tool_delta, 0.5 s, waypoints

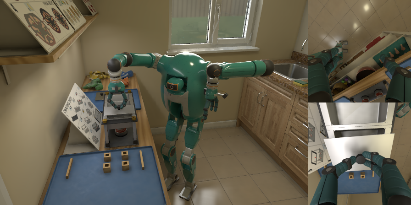R -207 551 1106, 1 100 -1, 99 -1 17, 13, tips 0 -15 144, 12 14 146, -12 16 146. L 293 571 1052, 0 100 -1, -57 -1 -82, 100, tips 0 59 145, 12 -58 147, -12 -58 147. Base. Camera 775, -1 43 90, 100 1 0

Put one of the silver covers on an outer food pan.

R500501505500500500487t500514494i500489496m500489496 L500500500500500500501t500500500i500500500m500500500 B500500500
